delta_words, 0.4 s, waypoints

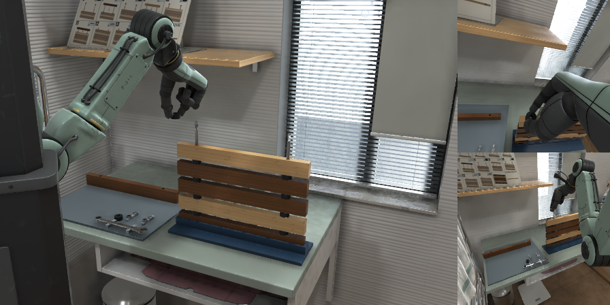R -130 256 1103, -24 93 28, 76 0 65, 7, tips 20 37 148, 21 74 150, 8 53 76, -13 51 68. Base. Camera 1342, 0 31 95, 100 -1 0

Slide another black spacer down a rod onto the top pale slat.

R right 47 down 3 near 11 tipnear 1 cw 6 close 7t501509498i501491498m500500501r500500501 B500500500
